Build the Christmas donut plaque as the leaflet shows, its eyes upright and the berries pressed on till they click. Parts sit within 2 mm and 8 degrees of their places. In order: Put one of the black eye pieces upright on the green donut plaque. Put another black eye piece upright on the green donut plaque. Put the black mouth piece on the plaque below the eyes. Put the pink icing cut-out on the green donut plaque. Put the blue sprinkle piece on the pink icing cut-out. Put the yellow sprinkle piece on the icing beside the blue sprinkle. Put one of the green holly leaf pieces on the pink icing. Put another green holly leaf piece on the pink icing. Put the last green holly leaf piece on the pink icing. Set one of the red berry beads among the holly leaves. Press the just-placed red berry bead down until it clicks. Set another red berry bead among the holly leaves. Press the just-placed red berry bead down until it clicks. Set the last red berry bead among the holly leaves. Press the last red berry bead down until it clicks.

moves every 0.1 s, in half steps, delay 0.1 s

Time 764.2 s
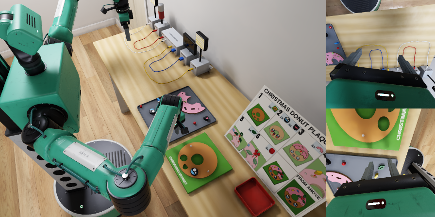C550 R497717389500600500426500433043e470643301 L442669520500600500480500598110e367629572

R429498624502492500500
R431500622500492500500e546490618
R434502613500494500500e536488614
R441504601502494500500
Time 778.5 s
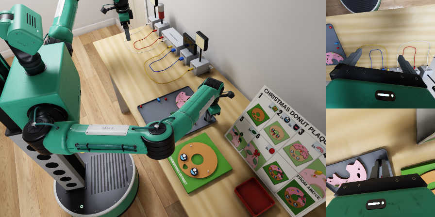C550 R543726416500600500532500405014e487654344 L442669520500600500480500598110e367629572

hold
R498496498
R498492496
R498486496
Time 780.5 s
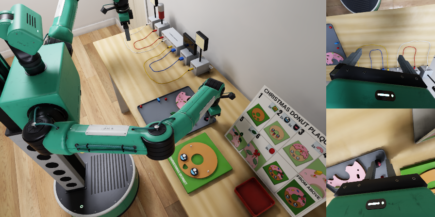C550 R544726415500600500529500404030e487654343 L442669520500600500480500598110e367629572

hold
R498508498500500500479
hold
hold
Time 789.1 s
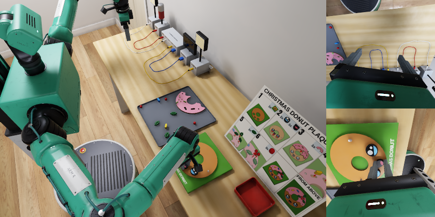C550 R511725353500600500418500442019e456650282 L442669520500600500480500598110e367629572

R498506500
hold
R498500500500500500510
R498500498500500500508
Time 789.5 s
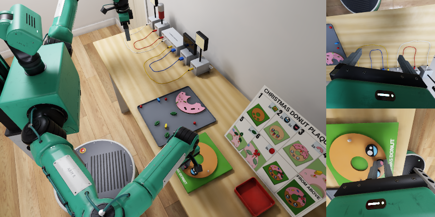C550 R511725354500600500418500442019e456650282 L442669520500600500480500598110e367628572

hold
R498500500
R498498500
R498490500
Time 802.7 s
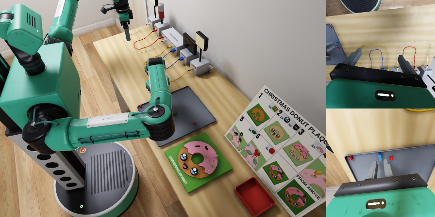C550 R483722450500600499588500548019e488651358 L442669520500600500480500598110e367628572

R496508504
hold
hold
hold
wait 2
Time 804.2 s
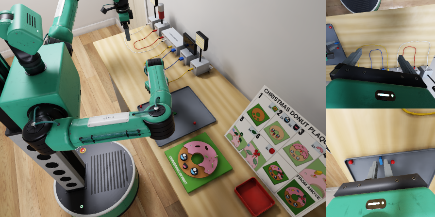C550 R482724451500600500588500548019e488652360 L442669520500600500480500598110e367628572

R500514498
R498516498500498500500
R498512498
R498506498
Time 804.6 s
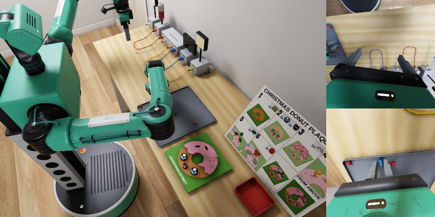C550 R482727451500600500587500549019e488654361 L442669520500600500480500598110e367628572

R498502498
hold
R498498498502500500481
hold
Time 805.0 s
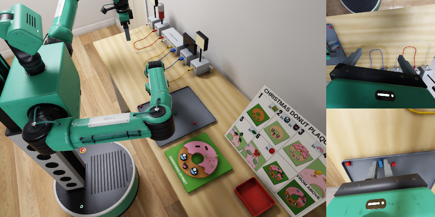C550 R482727451500600500587500549019e488654361 L442669520500600500480500598110e367628572

hold
hold
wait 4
R500490498
R503478494
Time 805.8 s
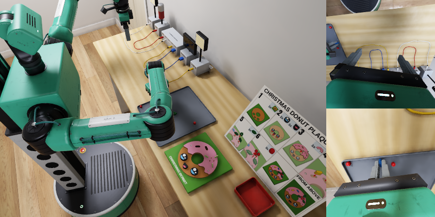C550 R482727451500600500587500549008e488654360 L442669520500600500480500598110e367628572

R512456479
R524440460500504500500
R546446432500506500500
R565466405500510500500
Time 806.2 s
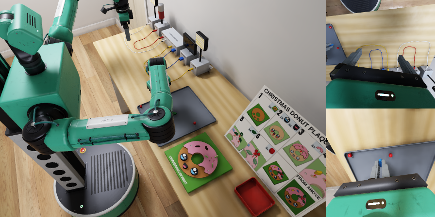C550 R487717443500600500588500547008e488649351 L442669520500600500480500598110e367628572

R576484390500510500500e489490399
R580494385498512500500
R581498383498512500500
R581498383500512500500
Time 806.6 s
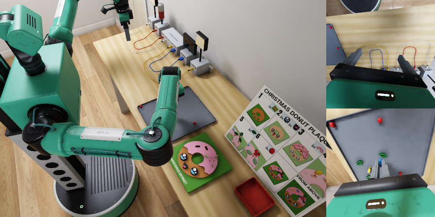C550 R502715423500600500591500541008e486648335 L442669520500600500480500598110e367629572

R580498385500510500500
R581498383500510498500e474502427
R580498385498512498500
R578498386498512500500
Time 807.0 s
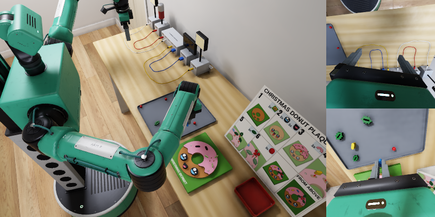C550 R518715399500600501594500534008e480649317 L442669520500600500480500598110e367629572

R571500396500510500500
R562502411500508498500
R546512432500506498500
R530522452500504500500
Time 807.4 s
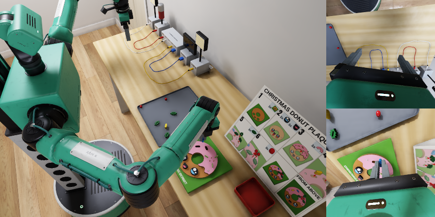C550 R533716378500600500596500527008e475651307 L442669520500600500480500598110e367629572

R517524471498504500500
R507516487
hold
R498500500
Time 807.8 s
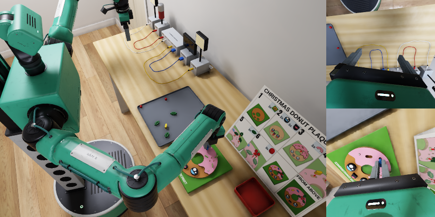C550 R536720373500600500597500525008e475653305 L442669520500600500480500598110e367629572

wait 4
R498498502
hold
hold
hold
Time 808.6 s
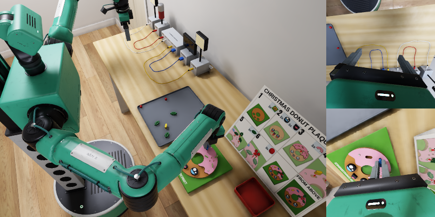C550 R536720373500600500597500525008e475653305 L442669520500600500480500598110e367629572

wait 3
R498502500513500493500
R498504500525500488500
R498506496523500488500e477514462
R498504496515500491500
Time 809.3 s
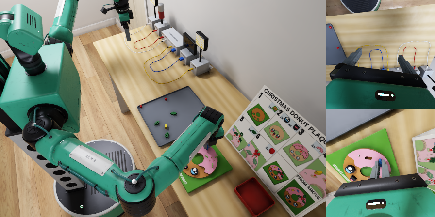C550 R536721374504600508597494525008e472655301 L442669520500600500480500598110e367629572

R496502498508500497500
R495502493502500500500
R495502493493500505500
R496502496485500507500
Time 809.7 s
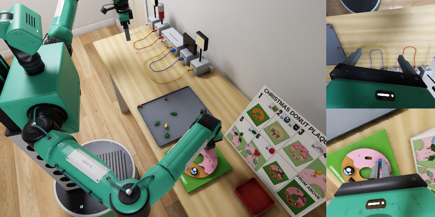C550 R536721373508599515596489524008e470656297 L442669520500600500480500598110e367628572

R498502500479500510500
R500500502479500510500
R500500502485500507500
hold
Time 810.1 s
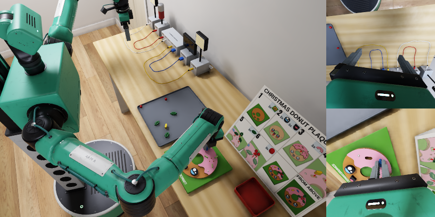C550 R536722373500600501597499525008e474654305 L442669520500600500480500598110e367628572

hold
hold
hold
hold
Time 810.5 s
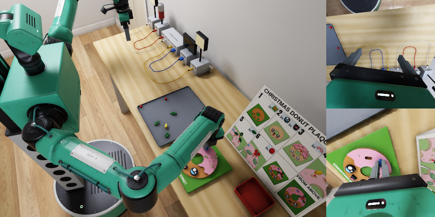C550 R536722373500600500597500525008e475654305 L442669520500600500480500598110e367628572

R498502500
R498506498
R498506498
R498504498
hold
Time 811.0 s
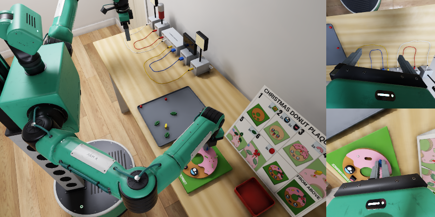C550 R536723373500600500597500525008e475655305 L442669520500600500480500598110e367628572

R498500500500500500510
R498500500500500500508
hold
hold
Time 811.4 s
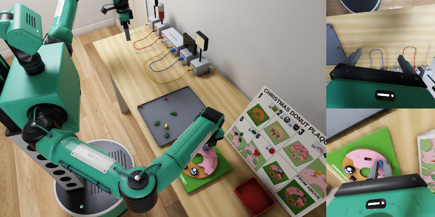C550 R536724373500600500597500525016e475655305 L442669520500600500480500598110e367628572

hold
R498490500
R496480502
R485470509500504500500
R472464518500508500500
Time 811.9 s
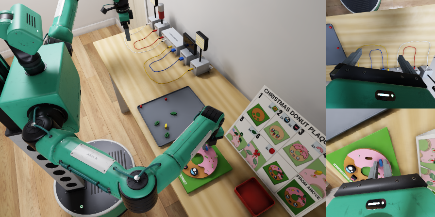C550 R535721373500600500597500525016e475654305 L442669520500600500480500598110e367628572

R449474536500514500500e500484502
R425488556500520500500e503486508
R408496568500524500500e507488515
R401498574500526500503
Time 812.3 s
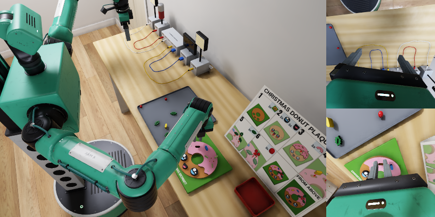C550 R524717382500600500599500513016e474651305 L442669520500600500480500598110e367628572

R399498575500528500500
R399500573500528502500
R410504564500524502500
R421512557502522500500
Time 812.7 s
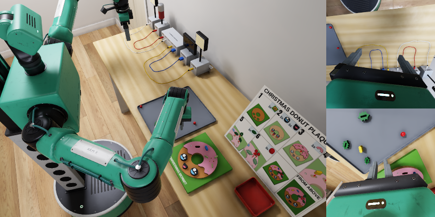C550 R503717398500600500600500494019e477649310 L442669520500600500480500598110e367629572

R440524543502516500500
R455532530502512500500e513508531
R475526516
R487516507500504500500
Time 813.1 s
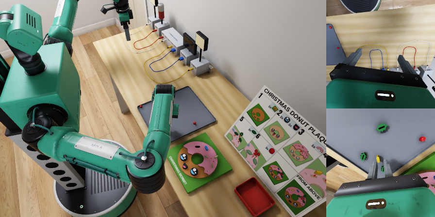C550 R492723407501600500599499483019e480650316 L442669520500600500480500598110e367629572

R496506502
hold
R498498498
hold
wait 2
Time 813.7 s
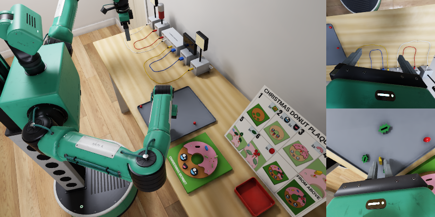C550 R491724407500600500598500482019e481651318 L442669520500600500480500598110e367629572

hold
R500498496
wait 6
R496506500
R496514500
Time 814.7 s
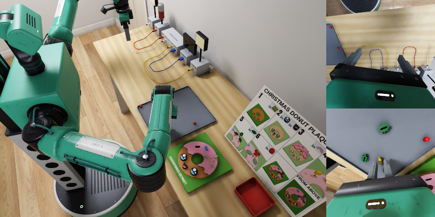C550 R492724407500600500598500482019e480651317 L442669520500600500480500598110e367629572

R496518500
R498514500
hold
R498502498
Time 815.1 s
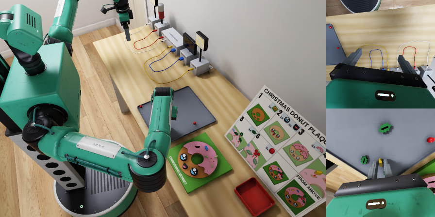C550 R491727407500600500598500482019e481653318 L442669520500600500480500598110e367629572

R498500498500500500481
hold
hold
hold
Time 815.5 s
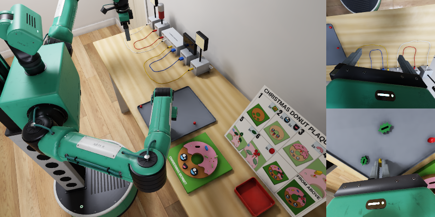C550 R491728407500600500598500482008e481653318 L442669520500600500480500598110e367629572

hold
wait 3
R498488498
R500476496500502500500
R511454487500514500500
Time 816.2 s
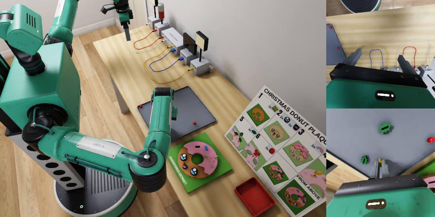C550 R491726407500600500598500482008e481652318 L442669520500600500480500598110e367629572

R524440476500528500500
R544448460500550500500
R559470445500568500500
R570486436500580500500e481496462
